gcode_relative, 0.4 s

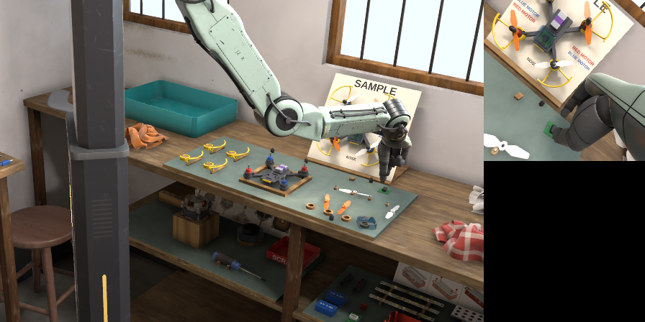R 728 171 71, 1 4 -100, 67 74 3, 13, tips 20 34 149, 20 79 150, 8 52 89, -14 48 80. Base. Camera -202 -1378 838, 27 88 -40, 96 -27 6

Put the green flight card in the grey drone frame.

G91 G1 X9.7 Y-5.1 Z-0.7 A-0.2 B-0.4 C-1.2 S12.4
M100 (middle) 0.3 0.9 0.8
